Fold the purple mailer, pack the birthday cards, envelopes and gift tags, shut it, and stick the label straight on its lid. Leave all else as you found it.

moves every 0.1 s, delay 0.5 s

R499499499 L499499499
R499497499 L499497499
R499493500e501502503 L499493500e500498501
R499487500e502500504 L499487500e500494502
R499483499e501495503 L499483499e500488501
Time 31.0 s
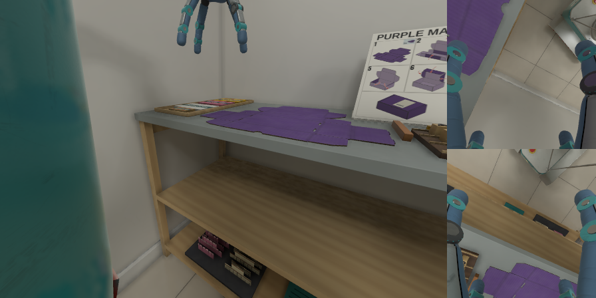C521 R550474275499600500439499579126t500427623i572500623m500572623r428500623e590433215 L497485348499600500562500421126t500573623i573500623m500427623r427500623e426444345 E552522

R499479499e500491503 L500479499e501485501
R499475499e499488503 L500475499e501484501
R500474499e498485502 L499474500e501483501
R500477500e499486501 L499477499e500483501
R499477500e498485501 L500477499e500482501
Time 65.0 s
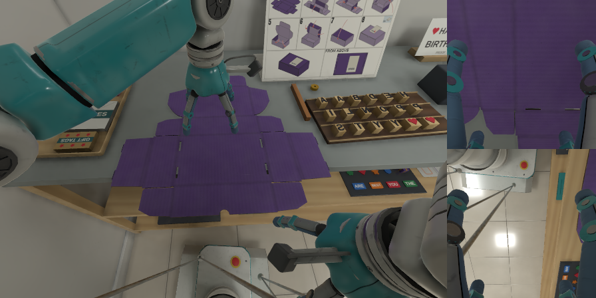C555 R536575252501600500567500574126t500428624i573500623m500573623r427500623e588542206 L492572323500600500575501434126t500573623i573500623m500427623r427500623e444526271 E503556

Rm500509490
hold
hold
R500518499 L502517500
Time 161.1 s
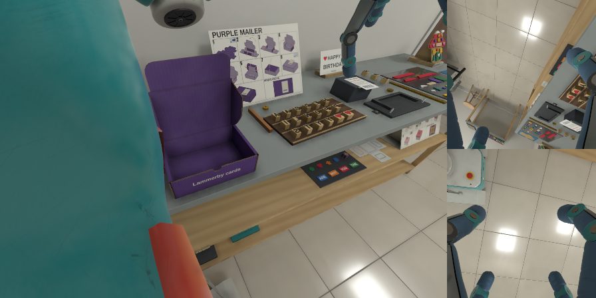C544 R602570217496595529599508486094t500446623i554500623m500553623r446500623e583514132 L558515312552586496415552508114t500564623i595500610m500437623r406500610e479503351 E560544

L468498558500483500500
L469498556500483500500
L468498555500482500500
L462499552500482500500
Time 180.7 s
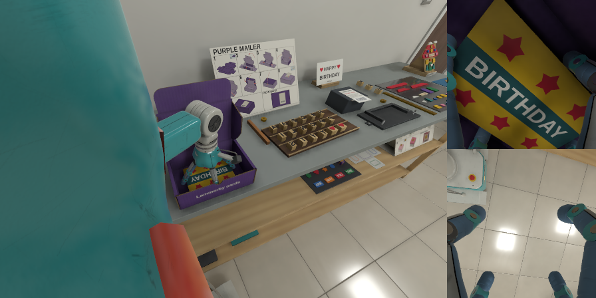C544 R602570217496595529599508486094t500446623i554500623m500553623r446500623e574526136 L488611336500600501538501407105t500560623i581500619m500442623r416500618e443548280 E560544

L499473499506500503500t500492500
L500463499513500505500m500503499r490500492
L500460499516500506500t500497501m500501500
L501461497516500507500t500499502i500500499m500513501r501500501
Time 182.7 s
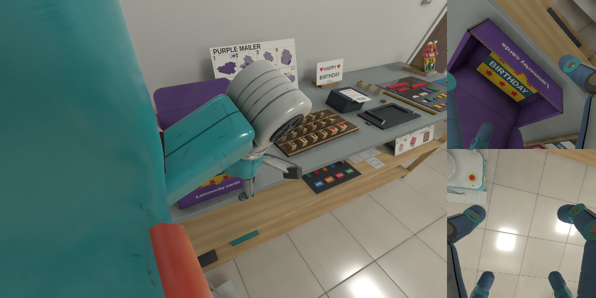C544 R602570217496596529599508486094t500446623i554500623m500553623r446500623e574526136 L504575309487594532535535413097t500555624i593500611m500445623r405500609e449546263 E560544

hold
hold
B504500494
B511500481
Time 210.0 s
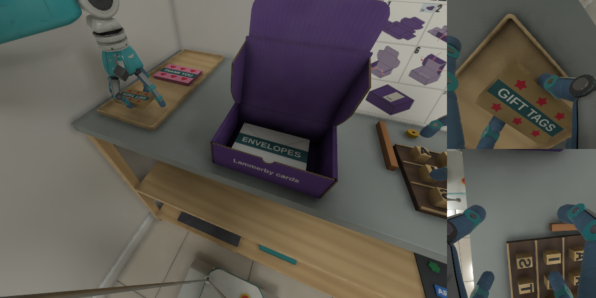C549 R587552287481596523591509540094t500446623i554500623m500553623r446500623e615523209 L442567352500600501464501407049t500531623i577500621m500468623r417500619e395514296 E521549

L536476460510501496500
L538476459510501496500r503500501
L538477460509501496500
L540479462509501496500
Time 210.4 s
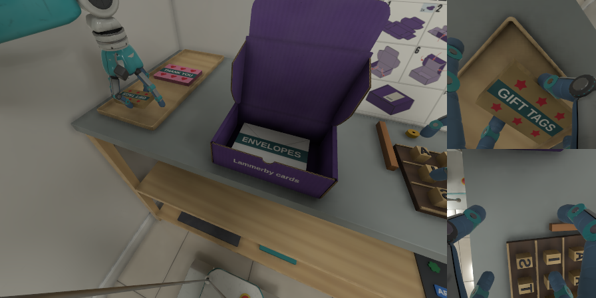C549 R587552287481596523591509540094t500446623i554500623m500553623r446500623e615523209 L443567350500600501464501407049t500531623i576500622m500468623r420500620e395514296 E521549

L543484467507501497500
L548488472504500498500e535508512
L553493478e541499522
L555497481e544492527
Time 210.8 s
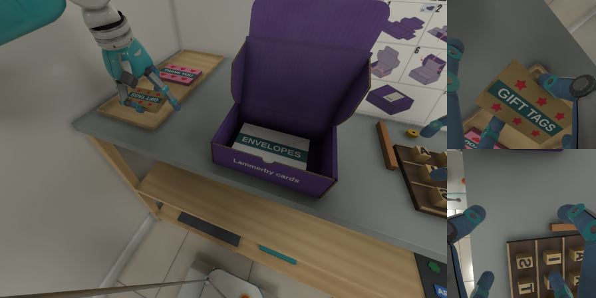C549 R587552287481596523591509540094t500446623i554500623m500553623r446500623e615523209 L458557334506599516463517409049t500531623i576500622m500468623r423500621e394519291 E521549

L555499482e547489526
L556499482e552493517
L556499482
L555498482
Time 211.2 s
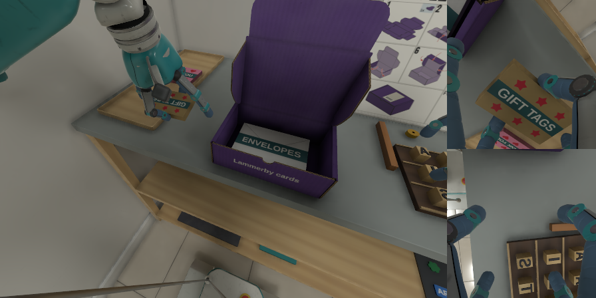C549 R587552287481596523591508540094t500446623i554500623m500553623r446500623e615523209 L478551321510596525463526411049t500531623i576500622m500468623r424500621e404524293 E521549

L551498483
L545500487
L531509503496500501500
L518518520492500503500
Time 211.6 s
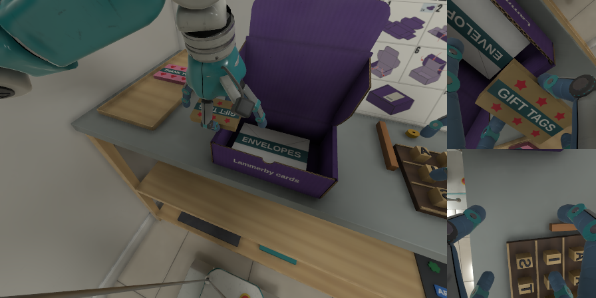C549 R587552287481596523591509540094t500446623i554500623m500553623r446500623e615523209 L502551314509597524464526411049t500531623i576500622m500468623r424500621e425520303 E521549

L511523528490501503500
L510522527491501503500
L506517516493500502500
L502511506495500501500
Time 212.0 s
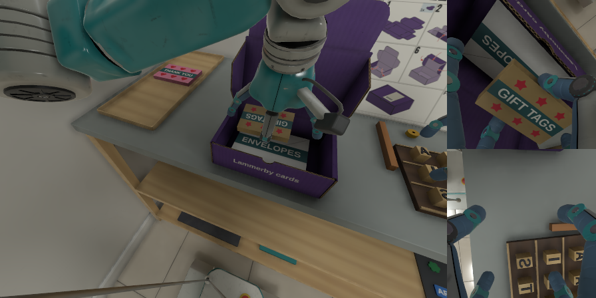C549 R587552287481596523591509540094t500446623i554500623m500553623r446500623e615523209 L523552308509597524463525410049t500531623i576500622m500468623r424500621e447520301 E521549

L499509501497500501500
L499509500498500501500
L500509500497500502500
L500509500497500502500
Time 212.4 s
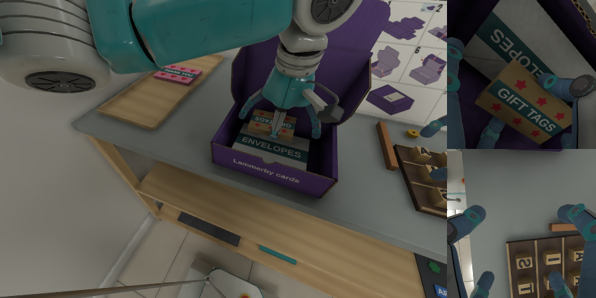C549 R587552287481596523591509540094t500446623i554500623m500553623r446500623e615523209 L528562319504599510462511408049t500531623i576500622m500468623r424500621e455517301 E521549

L500509500497500501500
L500509500497500501500
L500508500
L500507500
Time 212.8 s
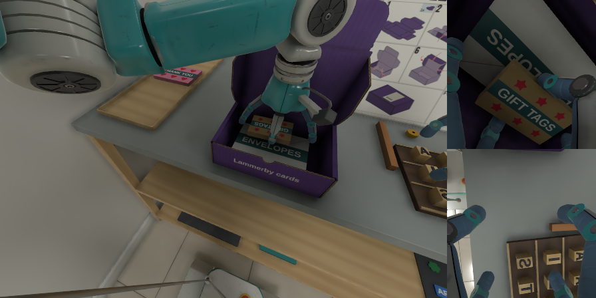C549 R587552287481596523591509540094t500446623i554500623m500553623r446500623e615523209 L528567320502600505462506408049t500531623i576500622m500468623r424500621e457516301 E521549

hold
L499501500
hold
hold
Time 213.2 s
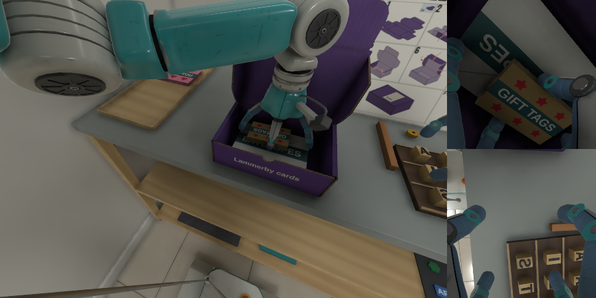C549 R587552287481596523591509540094t500446623i554500623m500553623r446500623e615523209 L528571320500600501462501408049t500531623i576500622m500468623r424500621e459516300 E521549

L499500499t500491497m500514496
Lt500500499m500501500
L499500498t500502500m500499500
Lt500502500m500497500
L499500498t500503500m500496500
L499499498t500506500i506500497m500494500r494500497
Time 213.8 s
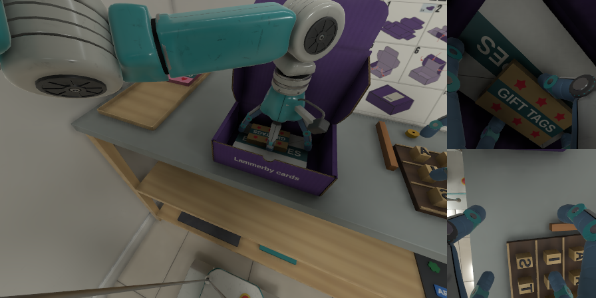C549 R587552287481596523591509540094t500446623i554500623m500553623r446500623e615523209 L528573320500600501462501408049t500531623i576500622m500468623r424500621e459517299 E521549

L499493498t500507500i513500493m500494500r487500493
L498485498t500503501i513500492m500497500r486500492
L497479494506500497500t500499500i511500493m500501500r489500492
L495478489513500495500i508500494m500503500r492500494e481505504
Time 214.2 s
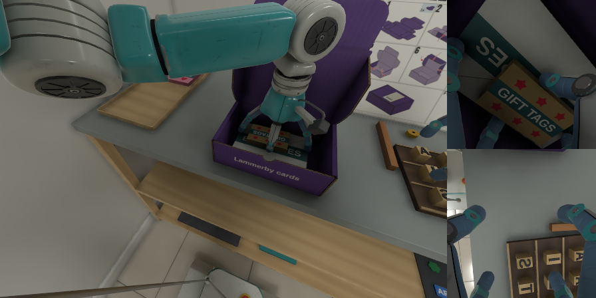C549 R587552287481596523591509540094t500446623i554500623m500553623r446500623e615523209 L528573319500600501462501408054t500533623i576500622m500466623r424500621e459517299 E521549

L494478485516500494500t500498500i506500495r494500495
L494477484516500494500i503500497
L492476479512500495500i502500498r497500498
L490475474507500497500i502500498
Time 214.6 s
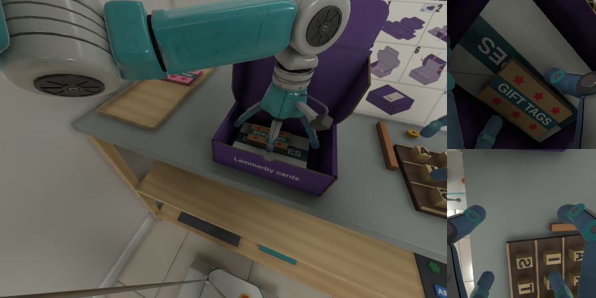C549 R587552287481596523591509540094t500446623i554500623m500553623r446500623e615523209 L528569319501600502462502408064t500539623i587500615m500461623r412500615e458517300 E521549

L488475471505500498500i504500496
L489476473505500498500
L493485483
hold
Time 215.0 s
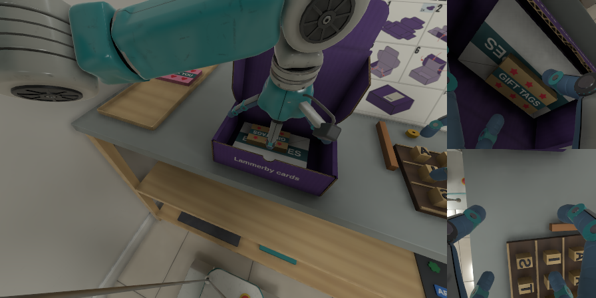C549 R587552287481596523591509540094t500446623i554500623m500553623r446500623e615523209 L526559313510597524463526411059t500536623i592500612m500463623r405500610e450519301 E521549

hold
L500499500
Li503500497
Lt500505502i501500500m500495502r503500503
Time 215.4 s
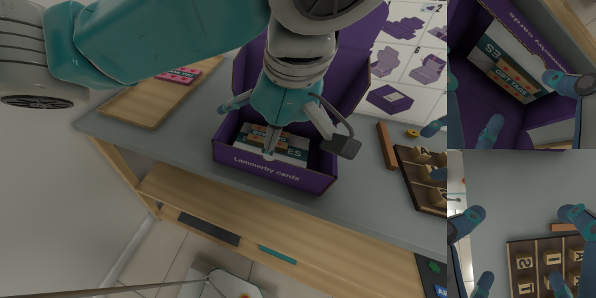C549 R587552287481596523591509540094t500446623i554500623m500553623r446500623e615523209 L521549302513594532464534413059t500536623i592500612m500464623r404500608e447521300 E521549

Lt500517503i493500504m500483503r511500508
Lt500527502i486500509m500472501r518500512
Lt500529498i483500509m500470498r520500511
Lr514500507
Lt500511497
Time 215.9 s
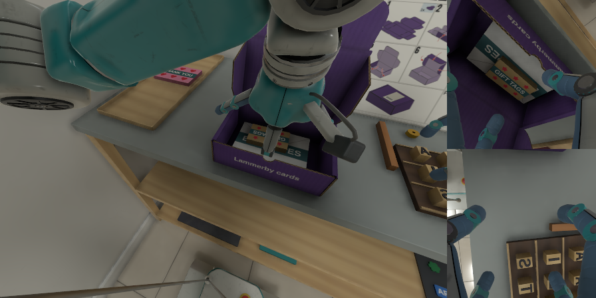C549 R587552287481596523591509540094t500446623i554500623m500553623r446500623e615523209 L521549302513594532464534413059t500536623i592500612m500464623r404500608e448521299 E521549

hold
Lt500501500
Li499500501 E498498
E482486
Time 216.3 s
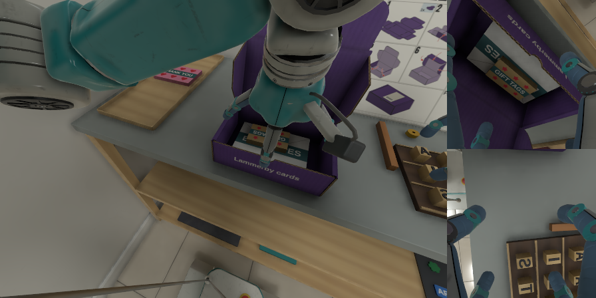C549 R587552287481596523591509540094t500446623i554500623m500553623r446500623e615523209 L521549302513594532464534413111t500563626i580500620m500438626r420500619e448521299 E521549

E457466
E435450
E431447
E449461
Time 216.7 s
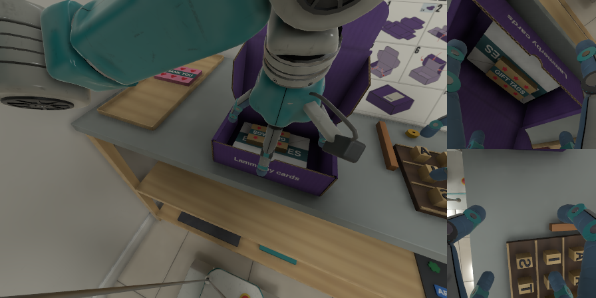C549 R587552287481596523591509540094t500446623i554500623m500553623r446500623e615523209 L521549302513594532464534413126t500573623i573500622m500428623r427500623e448521299 E521549

hold
hold
hold
hold
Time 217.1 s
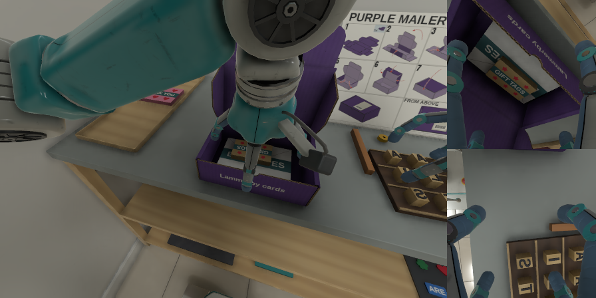C543 R578554297478596520585509552094t500446623i554500623m500553623r446500623e617526223 L511551302508594533476534409126t500573623i573500623m500428623r427500623e438524290 E513543

hold
hold
R496498520502500502500 L501484500503500500500t500497500i497500500m500503500r504500501e499487512
R492498541504500505500 L501469501506500499500t500488500i488500500m500511500r513500501e498473524
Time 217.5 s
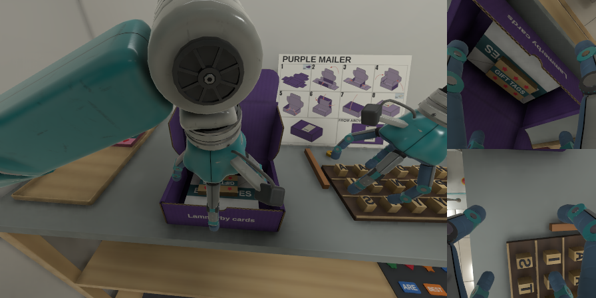C535 R565557308475596516575509566094t500446623i554500623m500553623r446500623e616529242 L498554302503594534492534406126t500573623i573500623m500428623r427500623e429527277 E503535

R489498551505500506500 L501464506507500499500m500511500e499465528
R487500550505500506500 L501466509507499500500t500491499i490500499m500510499r510500499e500463526
R484501548505500506500 L502466512507500500500t500494499i490500499m500510499r509500499e500460524
R481502546505501506500 L503468515507500499500t500494500i489500500m500511500r510500500e499459522
R477504544505501506500 L503471519507500499500t500494500i488500500m500512500r512500500e498458520
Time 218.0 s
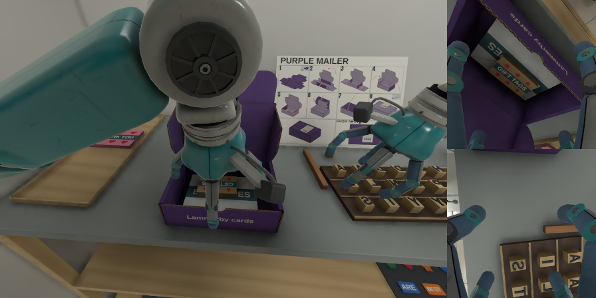C535 R564557314473595517574509567094t500446623i554500623m500553623r446500623e615529245 L498550302503593537493537407126t500570624i570500624m500430624r429500623e428525279 E503535

R473507541506500506500 L502473521506500500500t500494500i495500500m500505500r505500500e498457517
R468510536506500506500 L503474523506500500500t500493500i495500500m500505500r504500500e498457514
R465513529505501506500 L503476524507500499500i499500500m500501500r501500500e498464510
R469512519504501504500 L503481520506500499500t500499500i491500499m500509499r509500499
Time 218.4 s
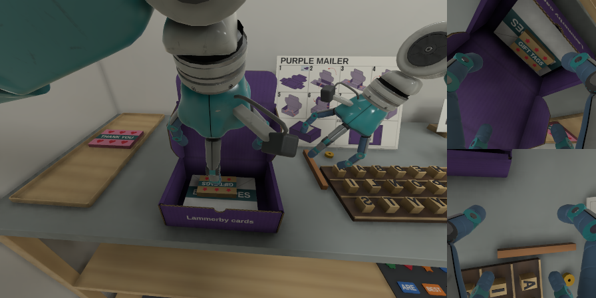C535 R558558335465591523573511567094t500446623i554500623m500553623r446500623e606526257 L499536307503589546493547412099t500558623i555500623m500445623r444500623e428509290 E503535

R476509510503500503500 L502486517504500500500i498500500m500502500r502500500
R487504504502500502500 L502492521502500500500t500499500i498500500m500502500r502500500
L502496529t500490499i490500499m500510499r510500499
L502497533t500497500i502500500m500498500r499500500
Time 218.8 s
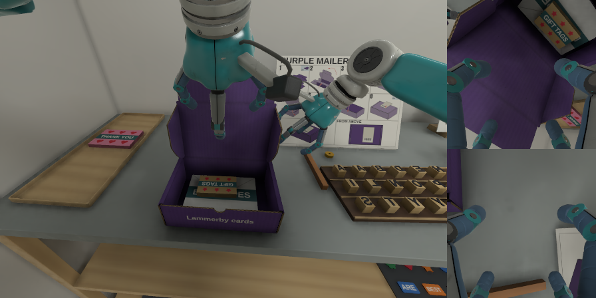C535 R545563353457585530572513568094t500446623i554500623m500553623r446500623e593523268 L500525317504584555493555417083t500550623i547500623m500453623r452500623e427490298 E503535

L502497530t500499500
L502497518
hold
Lr498500500
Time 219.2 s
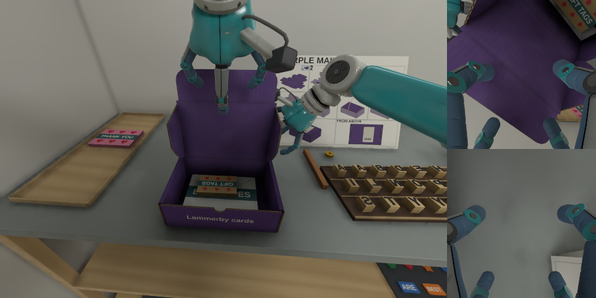C535 R536566357454582533572514568094t500446623i554500623m500553623r446500623e585523271 L501520327504581559494559419078t500548623i543500623m500457623r456500623e427484299 E503535

hold
hold
hold
hold
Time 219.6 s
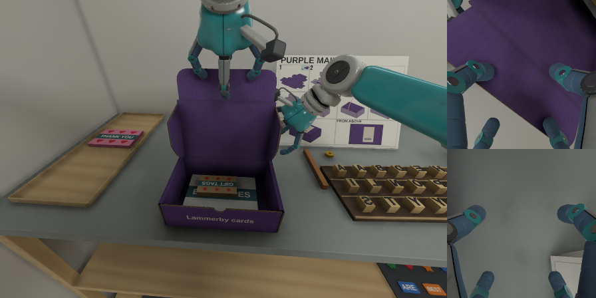C535 R536566357453582533572514568094t500446623i554500623m500553623r446500623e585523271 L502520337504581559494559419076t500545623i545500623m500456623r456500623e428483299 E503535

L500499498
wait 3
L499513494501500500500
L498527491504501500500
L498535492514500499500e495521495
L499533495524500498500
L501522495525500498500
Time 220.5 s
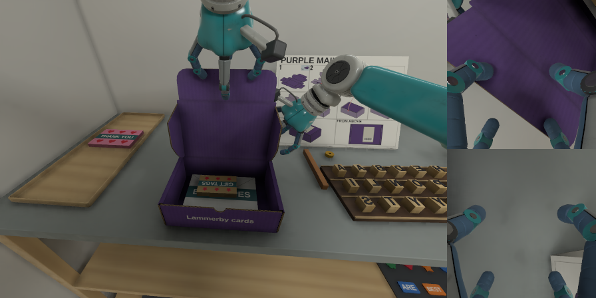C535 R536566357454582533572514568094t500446623i554500623m500553623r446500623e585523271 L502520337504581559494559420076t500545623i545500623m500455623r455500623e428483299 E503535

L501511496521500498500
L500508498518501499500m500506501
L499508499519500499500m500507501r501500500
L499512499524500499500m500509501e509516494
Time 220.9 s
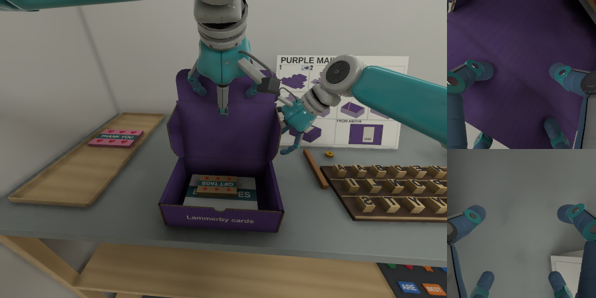C535 R536566357454582533572514568094t500446623i554500623m500553623r446500623e585523271 L501530335504575566494566425076t500545623i545500623m500455623r455500623e427489298 E503535

L499517499529500499500m500511501r501500501e513520492
L499520499526500499500m500512501
L499520500520500499500m500514501
L499512501512500499500m500513501
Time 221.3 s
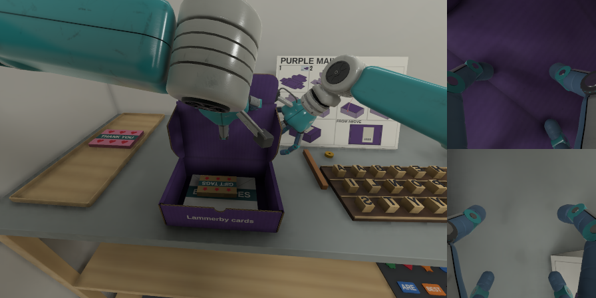C535 R536566357454582533572513568094t500446623i554500623m500553623r446500623e585523271 L501535334506549587496587451083t500545623i545500623m500449622r454500623e428496296 E503535

Lm500511501
Lm500510501
hold
Lm500509500
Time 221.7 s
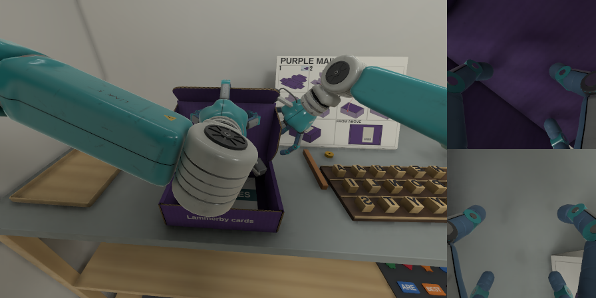C535 R536566357454582533572513568094t500446623i554500623m500553623r446500623e585523271 L501539334507514599499599487082t500545623i545500623m500450622r455500623e432504293 E503535

hold
L499500501498499501500m500508499
L499496500490499502500
L499490500482499502500e490485508
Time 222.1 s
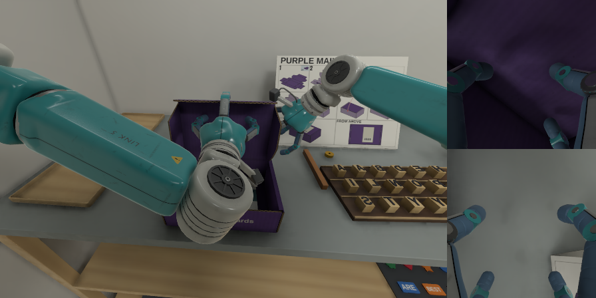C535 R536566357453582533572513568094t500446623i554500623m500553623r446500623e585523271 L501542333508503600500600497076t500545623i545500623m500455624r455500624e434507291 E503535

L499487500477500502500e488481509
L499486500476500502500m500506499e489481508
L499481499473499502500e489477509
L499475495472500502500m500501500
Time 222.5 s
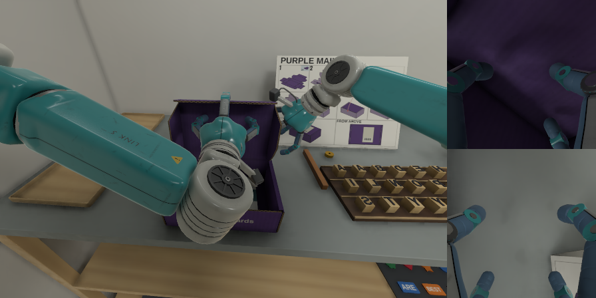C535 R536566357454582533572513568094t500446623i554500623m500553623r446500623e585523271 L501542333508503600500600497076t500545623i545500623m500455624r455500624e434507291 E503535

L499470481481500502500m500497500
L498468467493500501500m500494500
L498469466501501503500m500494500
L498472474505503507500e510484505
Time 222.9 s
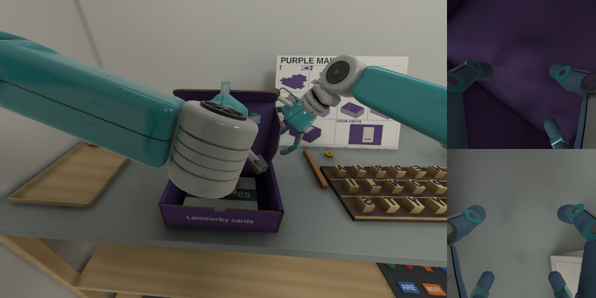C535 R536566357453582533572513568094t500446623i554500623m500553623r446500623e585523271 L501538333507533594497594467071t500545623i545500623m500460623r455500624e429500294 E503535

L499475485509506514500
L500478494513509521500
L501480500515510524500
L501481502515510524500
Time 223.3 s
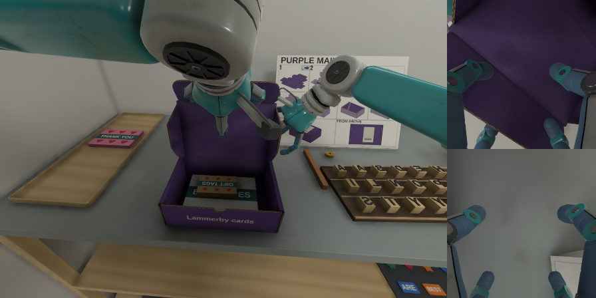C535 R536566357453582533572514568094t500446623i554500623m500553623r446500623e585523271 L501528325506557582495582443072t500545623i545500623m500459623r455500624e427493297 E503535

L500481503515511524500e510466503
L500481504515511524500
L500484504513508520500
L500488502509506514500
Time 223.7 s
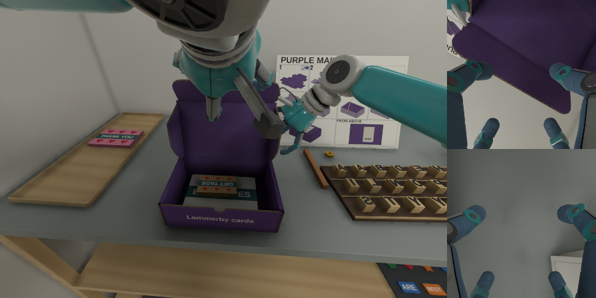C535 R536566357453582533572514568094t500446623i554500623m500553623r446500623e585523271 L500517318503548588474585455076t500545623i545500623m500456623r455500624e432484299 E503535

L499493500504503508500
hold
L500498499501500500500
hold
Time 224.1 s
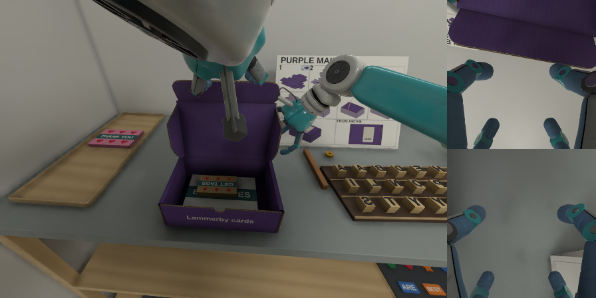C535 R536566357454582533572513568094t500446623i554500623m500553623r446500623e585523271 L500509320505528596439577481076t500545623i545500623m500455623r455500624e437470300 E503535

hold
L501500509509500499500
L502501520519500498500
Re500500499 L502501525524500498500e513506498
